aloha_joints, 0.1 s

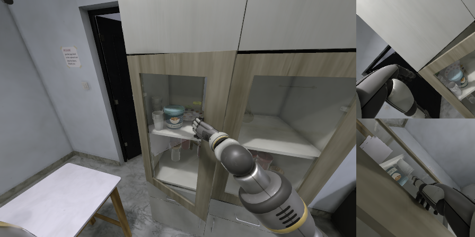R joints 40 18 -44 120 0 -50 -54, 579 29 1259, 99 -10 3, 10 99 -1, 0, tips 54 81 67, 20 61 87, 4 63 91, -11 61 88, -26 57 76. L joints 25 121 30 99 109 -77 24, 357 382 1607, 43 4 -90, -90 -4 -43, 81, tips 13 10 103, 18 -89 104, 3 -89 105, -11 -90 102, -24 -88 86. Torso joints 346. Camera 135 30 1483, 88 24 -42, 27 -96 0
[0.444, 2.105, 0.525, 1.728, 1.910, -1.337, 0.427, 1.00, 0.013, 0.010, 0.103, 0.018, -0.089, 0.104, 0.003, -0.089, 0.105, -0.011, -0.090, 0.102, -0.024, -0.088, 0.086, 0.704, 0.315, -0.766, 2.098, 0.006, -0.874, -0.936, 0.00, 0.054, 0.081, 0.067, 0.020, 0.061, 0.087, 0.004, 0.063, 0.091, -0.011, 0.061, 0.088, -0.026, 0.057, 0.076, 0.346]

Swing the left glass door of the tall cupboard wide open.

[0.444, 2.113, 0.529, 1.732, 1.914, -1.336, 0.435, 1.00, 0.013, 0.010, 0.103, 0.018, -0.089, 0.104, 0.003, -0.089, 0.105, -0.011, -0.090, 0.102, -0.024, -0.088, 0.086, 0.686, 0.340, -0.769, 2.138, 0.019, -0.863, -0.937, 0.00, 0.054, 0.081, 0.067, 0.019, 0.052, 0.083, 0.004, 0.066, 0.091, -0.011, 0.049, 0.082, -0.026, 0.057, 0.076, 0.346]
